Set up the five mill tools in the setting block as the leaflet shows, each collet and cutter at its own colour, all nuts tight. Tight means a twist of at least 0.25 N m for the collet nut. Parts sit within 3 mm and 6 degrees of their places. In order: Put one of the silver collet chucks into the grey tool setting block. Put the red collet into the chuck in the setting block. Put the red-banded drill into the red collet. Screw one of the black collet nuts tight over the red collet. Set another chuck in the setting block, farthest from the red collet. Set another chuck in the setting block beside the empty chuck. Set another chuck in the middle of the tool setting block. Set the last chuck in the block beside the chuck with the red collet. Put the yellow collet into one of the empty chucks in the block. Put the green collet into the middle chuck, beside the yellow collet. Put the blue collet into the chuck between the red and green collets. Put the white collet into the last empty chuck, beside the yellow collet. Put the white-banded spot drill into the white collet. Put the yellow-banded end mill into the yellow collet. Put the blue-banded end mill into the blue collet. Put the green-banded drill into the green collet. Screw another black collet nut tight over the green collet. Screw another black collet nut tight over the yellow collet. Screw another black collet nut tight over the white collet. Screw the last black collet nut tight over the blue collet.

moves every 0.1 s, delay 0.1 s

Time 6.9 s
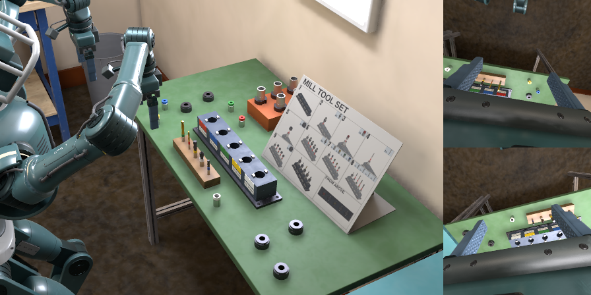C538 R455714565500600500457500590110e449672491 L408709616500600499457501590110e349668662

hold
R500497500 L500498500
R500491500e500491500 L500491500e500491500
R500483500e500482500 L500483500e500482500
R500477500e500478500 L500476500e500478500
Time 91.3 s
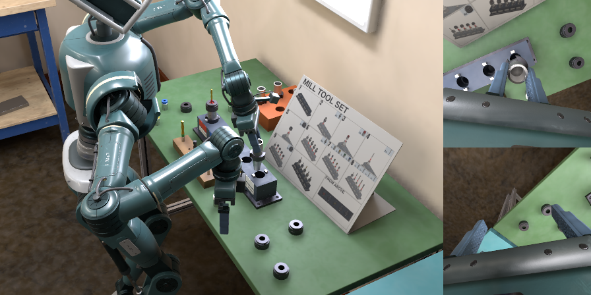C538 R507747507500600500508500600110e443712473 L531753582529596495486499401030e491672650

L504505499
L507512498e505514496
L505518498e508522499
L502520499500501499500e508524502
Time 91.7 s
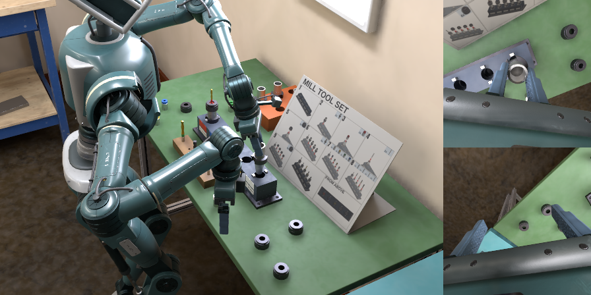C538 R507747507500600500508500600110e443712473 L533757581529596496486500401030e492675649

L500519500e507522501
L499516500500500500500e505518500
L499513500e503512499
L499511500e502510501
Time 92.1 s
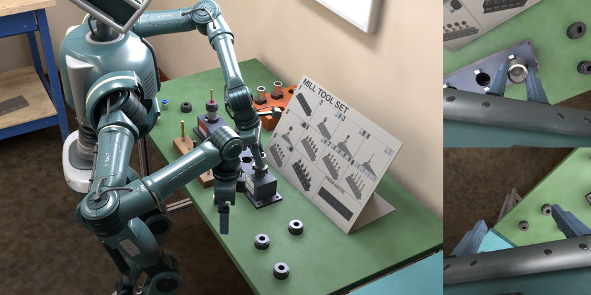C538 R507747507500600500508500600110e443712473 L533766581529596496486500401030e495684650

L500508500e503513501
L500508500
hold
L499500500
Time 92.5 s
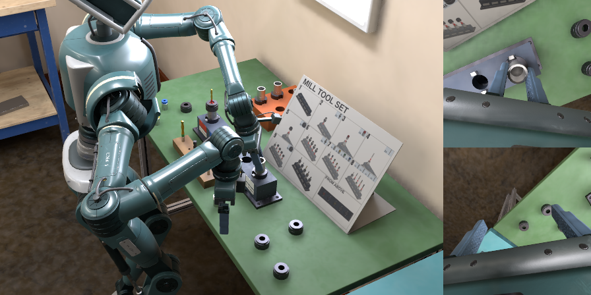C538 R507747507500600500508500600110e443712473 L533770581529596496486500401030e495689650

hold
hold
hold
L499500500501500500512
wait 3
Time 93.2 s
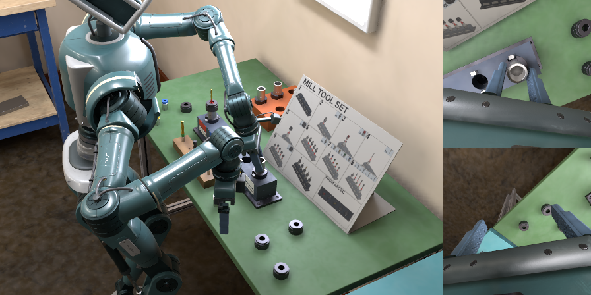C538 R507747507500600500508500600110e443712473 L533770581529595496486500401040e495689650

L501499500
L500495500
L500490500
L500484500
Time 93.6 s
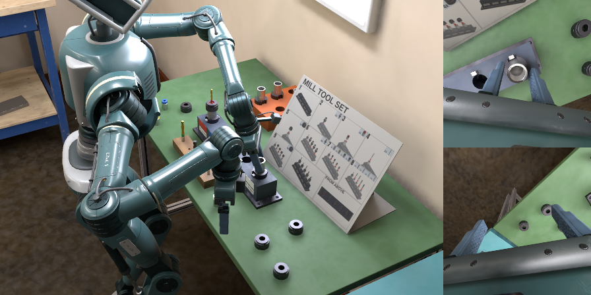C538 R507747507500600500508500600110e443712473 L533769581529596496486501401042e495688650

L501481502500500500504
L503479515
L504479530
L506484542
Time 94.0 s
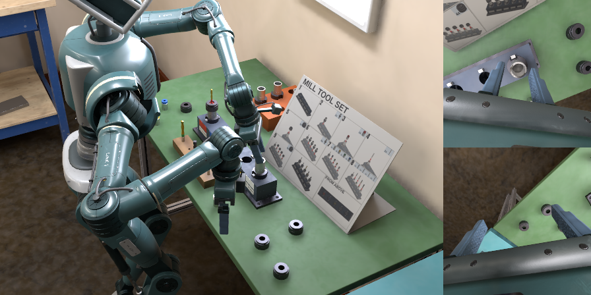C538 R507747507500600500508500600110e443712473 L534761584530595496486501401042e495684653

L506491548500499501500
L506497550
L507499551
L508499551500499500500
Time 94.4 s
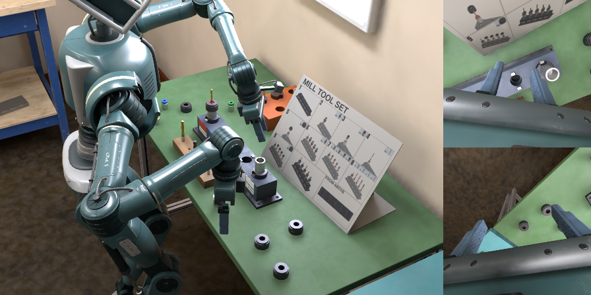C538 R507747507500600500508500600110e443712473 L536756604529596496487500401046e494679672

L510499551
L512500550
L514500549
L516500548501499501500
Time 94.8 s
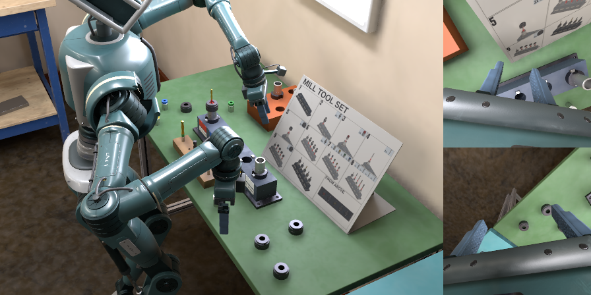C538 R507747507500600500508500600110e443712473 L541756626530595496488500401046e489679690

L519500547
L521500547500499500500
L523500545500499500500e491505517
L526500544e494507512
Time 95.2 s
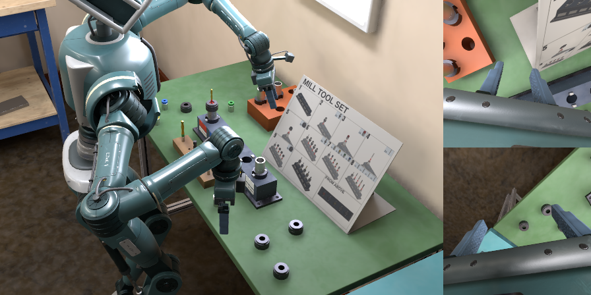C538 R507747507500600500508500600110e443712473 L549756647529596497489500401046e483682701

L527500543e497509508
L528501543500499500500
L528502543
L527505541
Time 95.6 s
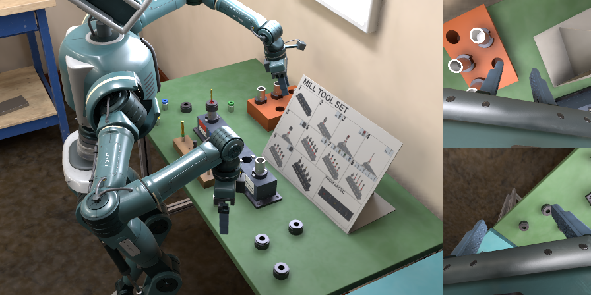C538 R507747507500600500508500600110e443712473 L561756666529596497490500401046e482686705

L524509536501499500500
L518513526
L511513515
L505508507
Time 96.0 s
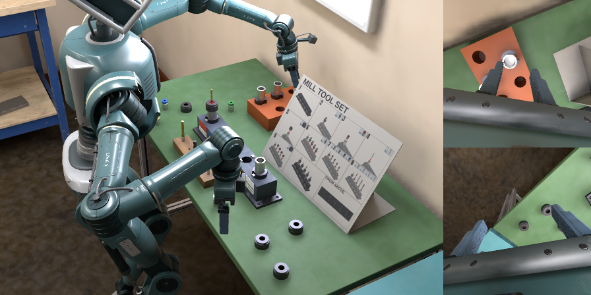C538 R507747507500600500508500600110e443712473 L571760681529596497491500400046e484692704

hold
hold
hold
L500506501
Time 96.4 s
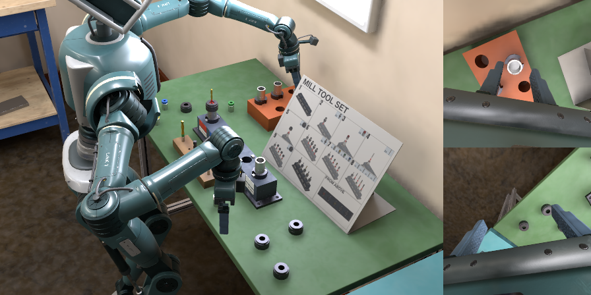C538 R507747507500600500508500600110e443712473 L572762683529596498491500400046e485694703

L500513502
L500519502
L500520501
L500518500
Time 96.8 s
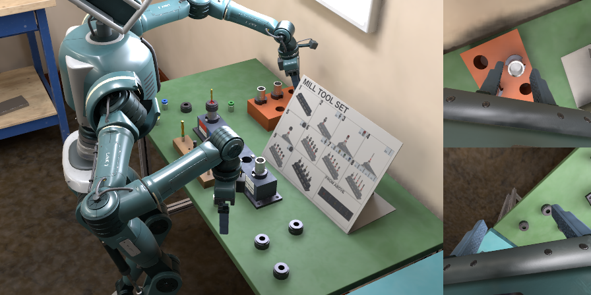C538 R507747507500600500508500600110e443712473 L572766684529596498491500400046e485697703

L500514500
L500509500
L500506500
hold
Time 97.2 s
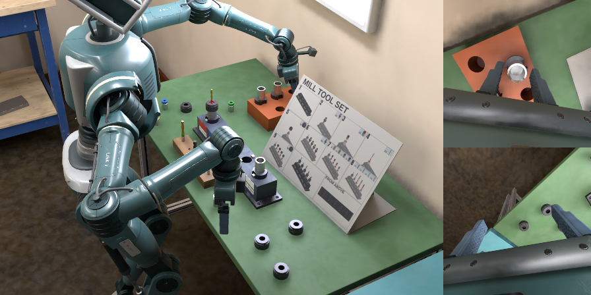C538 R507747507500600500508500600110e443712473 L572773684529596498491500400046e486700702

hold
L500499500500500500472
hold
L500500500
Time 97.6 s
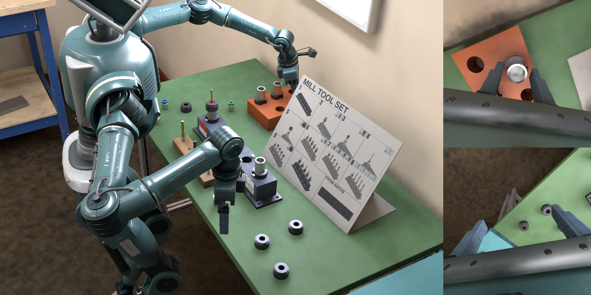C538 R507747507500600500508500600110e443712473 L572773684529596498491501400041e486701702

hold
hold
hold
hold
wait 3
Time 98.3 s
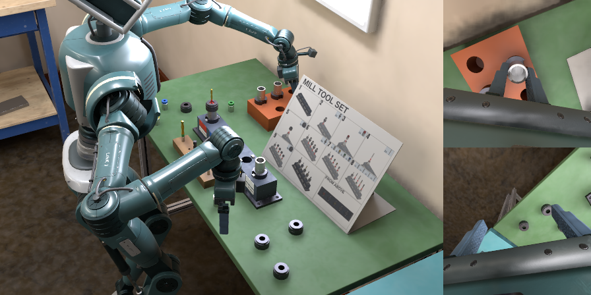C538 R507747507500600500508500600110e443712473 L572773684529596497491500400030e486701702

L500501501
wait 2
L500492501
L500482501
L501469500
L499462498500501499500
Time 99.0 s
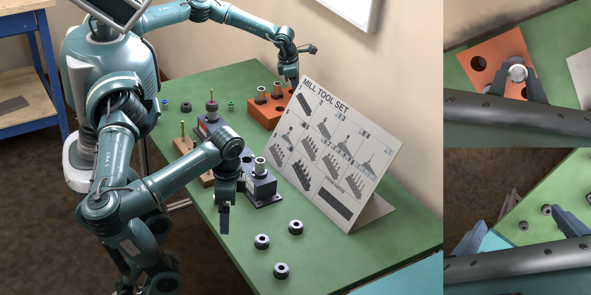C538 R507747507500600500508500600110e443712473 L572769684529596498491501400030e485699703

L493465491500507499500
L485474484500514500500
L478482477499517500500
L474486472499518500500e488486513
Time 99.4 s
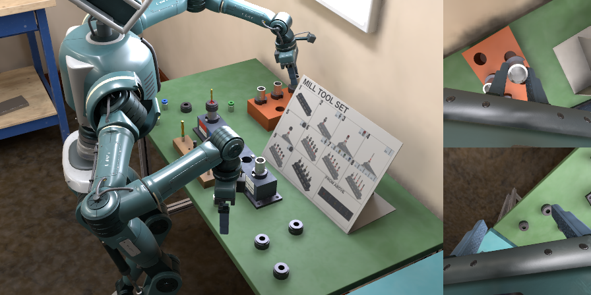C538 R507747507500600500508500600110e443712473 L568756679529596494477501403030e482692706

L472491470500519500500
L471493470500519500500
L471495470499519501500
L472494469499519501500
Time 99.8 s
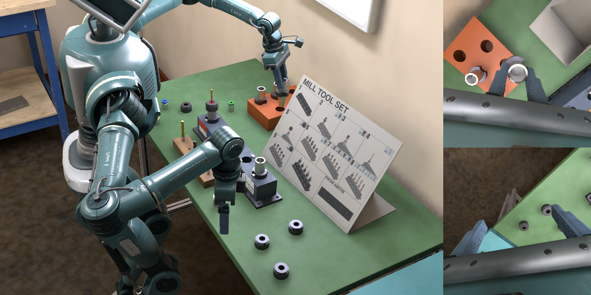C538 R507747507500600500508500600110e443711473 L555753667526596486451501413030e477687711

L474495469500519500500
L475496467500519500500
L476496466500519500500
L477495465500519500500
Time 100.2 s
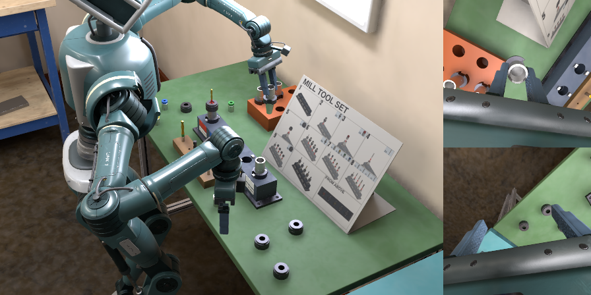C538 R507747507500600500508500600110e443712473 L544751653521596479428500431030e476686713

L479495464499519500500
L481495463499518501500e510497487
L483496463500518501500e512495483
L486495463500519500500
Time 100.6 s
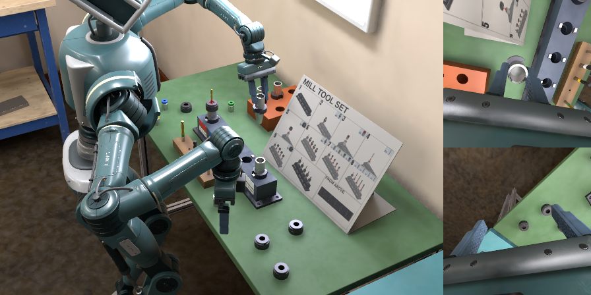C538 R507747507500600500508500600110e443711473 L535750637513596474411500454030e479685709

L487495462500519500500
L488496461500518500500
L488497461499518500500
L489498462499519500500
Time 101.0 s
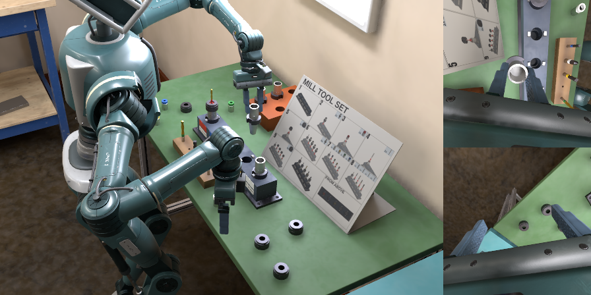C538 R507747507500600500508500600110e443712473 L529749620505596472402500481030e485685700

L489502463500518500500
L490505466500517500500
L493508477500513500500
L496510487499510500500
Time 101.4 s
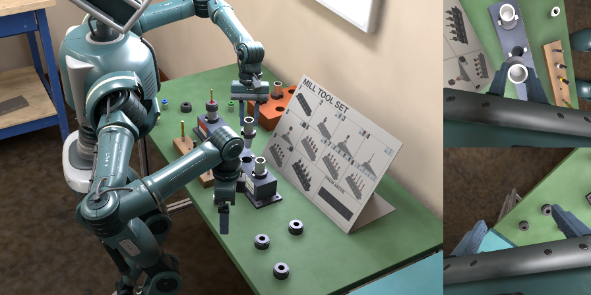C538 R507747507500600500508500600110e443712473 L525751604497596471400500507030e491688688

L498507495
hold
hold
hold
hold
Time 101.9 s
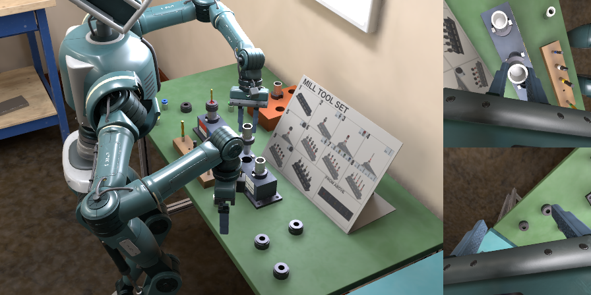C538 R507747507500600500508500600110e443712473 L524753602496596471401500513030e493691685

L500504494500501500500
L500510489
L500516491
L500519496
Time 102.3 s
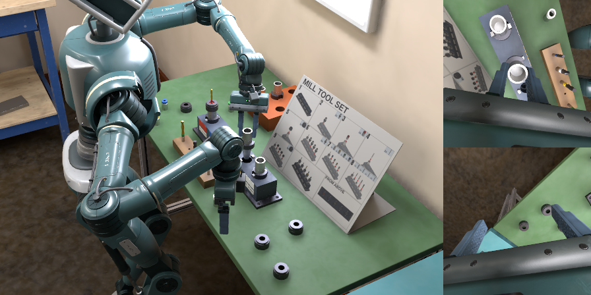C538 R507747507500600500508500600110e443712473 L524757599495596471401500514030e494692683

L499519499
L500517501
L500513501
L500510500
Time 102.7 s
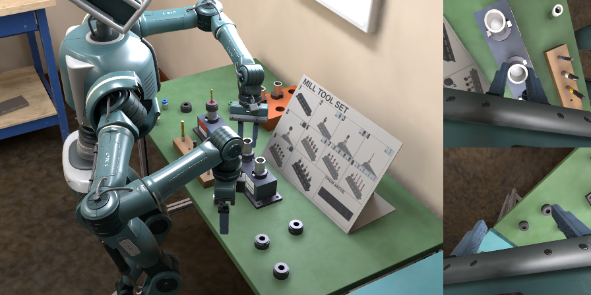C538 R507747507500600500508500600110e443712473 L524766599496596471401500514030e494697681

L500509500
L499508500
L499504500
L500501500500501500500
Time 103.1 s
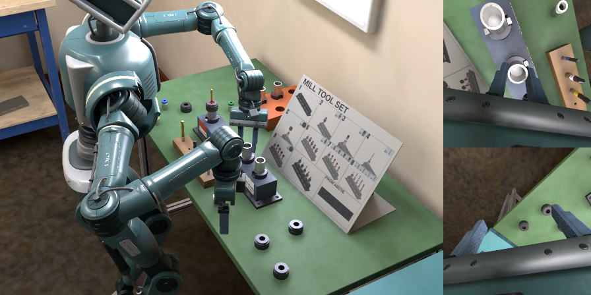C538 R507747507500600500508500600110e443712473 L524769599496596471401500514030e495699681

hold
hold
L499500500
L500500500500500500512
hold
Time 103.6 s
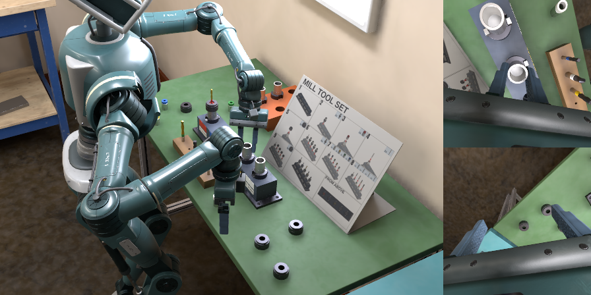C538 R507747507500600500508500600110e443712473 L524769599496596471401500515030e495699681

hold
hold
L500499500
L499495500e500492499
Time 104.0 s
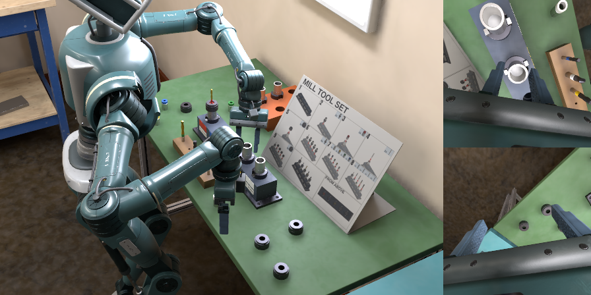C538 R507747507500600500508500600110e443712473 L524769599496596471401500515042e495699681

L500490500e500489499
L500485500e499491502
L501481502501500500504
L503480515502499500500
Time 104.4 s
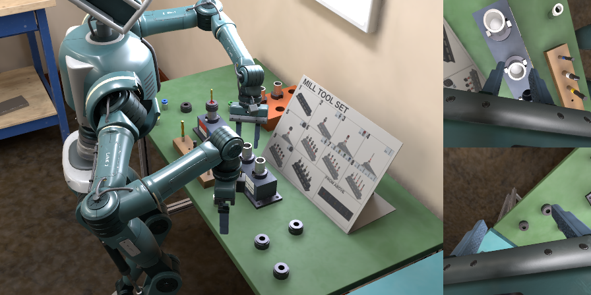C538 R507747507500600500508500600110e444712473 L524764599496596471401500515043e494696681

L505480530503499500500
L508484543504499499500
L509491549505499499500
L508496550505499500500
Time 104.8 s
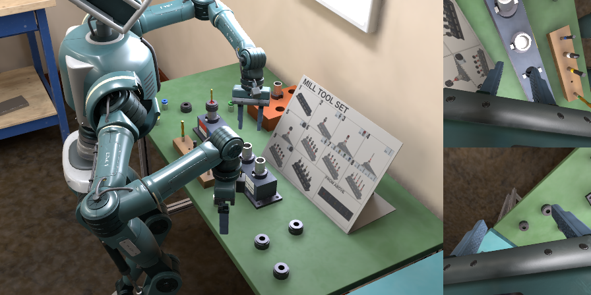C538 R507747507500600500508500600110e443712473 L527757613497597476401501513046e491691689

L509498550505499500500
L509499550505499500500
L509499551505499500500
L509500551505499499500
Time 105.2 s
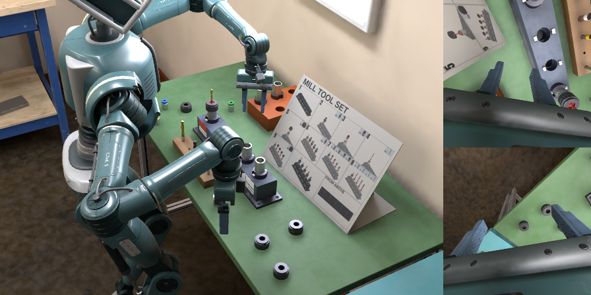C538 R507747507500600500508500600110e443712473 L531756635498598483401500512046e485689701

L509500551505499499500e486496519
L508500551505499500500e486495517
L509500551506499500500
L509501550506499500500
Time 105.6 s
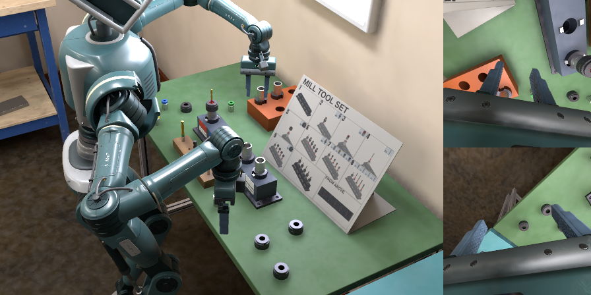C538 R507747507500600500508500600110e443712473 L535756658499599490401500510046e479688710

L509502550505499500500
L508506548505499499500
L507509544505499499500
L506512532
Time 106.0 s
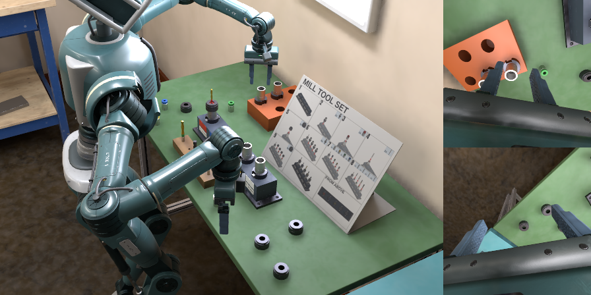C538 R507747507500600500508500600110e443712473 L538758679500600497400500509046e474689716

L504513519502500500500
L501508508502500500500
L500502502
hold
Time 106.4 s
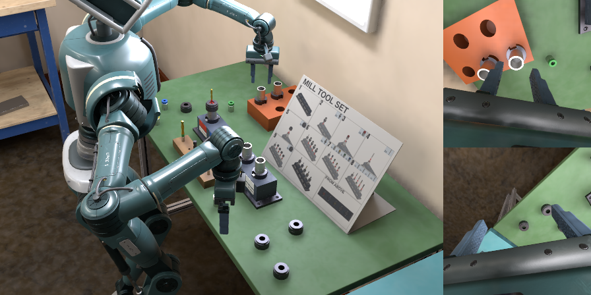C538 R507747507500600500508500600110e443712473 L540762687500600500400500509046e473691717

hold
hold
hold
L500500499
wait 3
L501506501
L502513501
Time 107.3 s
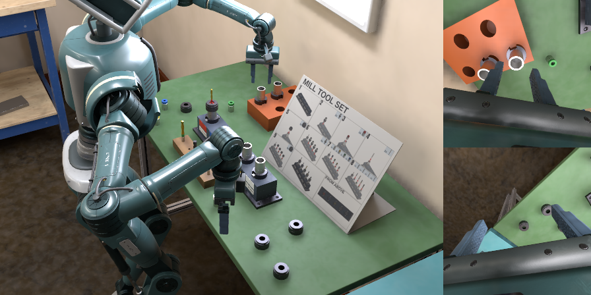C538 R507747507500600500508500600110e443712473 L540762686500600500400500509046e473691717

L501519501
L501520501
L500518500
L500514500
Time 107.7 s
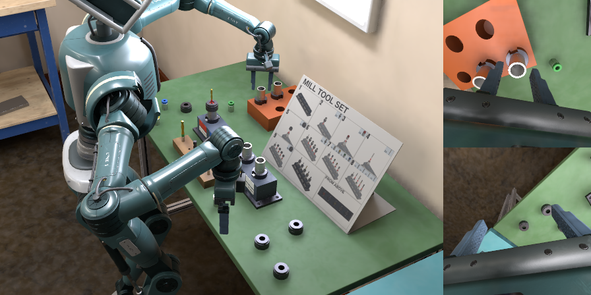C538 R507747507500600500508500600110e443712473 L540770687500600500400500509046e474695717

L500510500
L500505500
L500502500
L500501500
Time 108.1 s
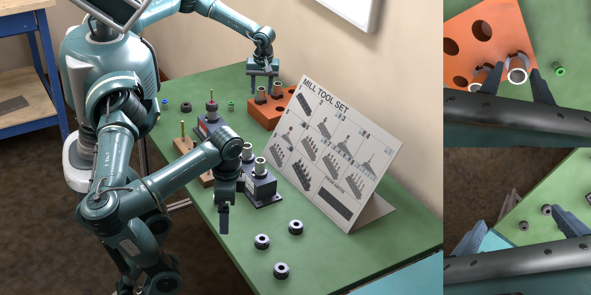C538 R507747507500600500508500600110e443712473 L540773687500600500400500509046e474697716

L500501500500500500473
hold
hold
hold
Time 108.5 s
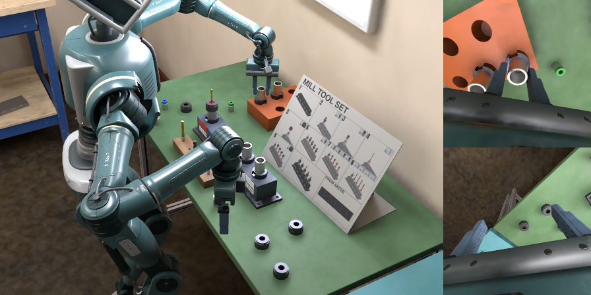C538 R507747507500600500508500600110e443712473 L540774687500600500400500509030e474697716

hold
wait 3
L500491500
L500481500e499487500
L501469500
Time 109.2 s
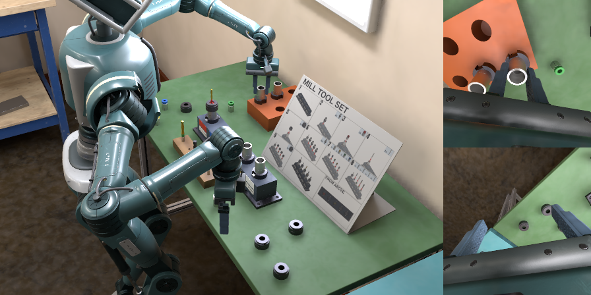C538 R507747507500600500508500600110e443712473 L540772687500600500400500509030e474697716

L500463498500499500500
L498468492500493500500
L495476485500487500500
L492483477500484500500
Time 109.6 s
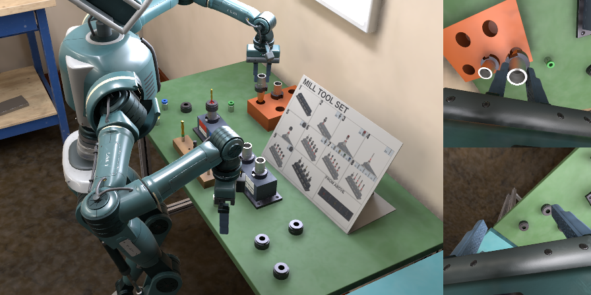C538 R507747507500600500508500600110e444712473 L540759685500600500400500502030e473690717

L490487473500483500500
L490490471500482500500
L490491471500482499500
L489492470500482499500
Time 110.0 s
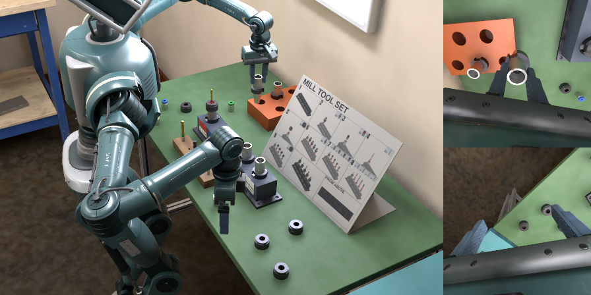C538 R507747507500600500508500600110e444712473 L535754673499600500403500475030e474686715

L489493470500482500500
L489494470500482500500
L490495471500482500500e507490489
L490495471500483500500
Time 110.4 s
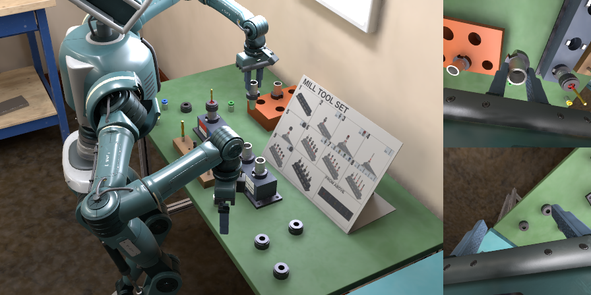C538 R507747507500600500508500600110e444712473 L531752660500600500413500450030e477683711

L489495470500483500500
L489495470500482499500
L489495470500482499500
L489495470499482500500
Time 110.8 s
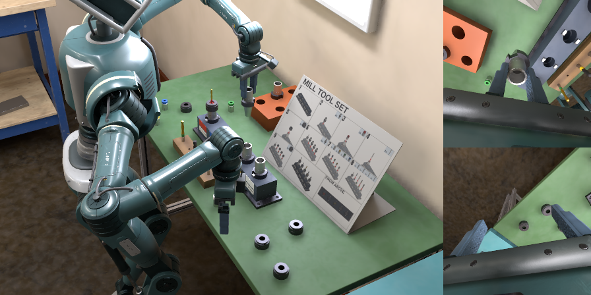C538 R507747507500600500508500600110e443711473 L526750647500600501429500429030e480680705

L489496470499482500500
L489496470500482500500
L490497471500483500500e508490479
L490498471500483500500
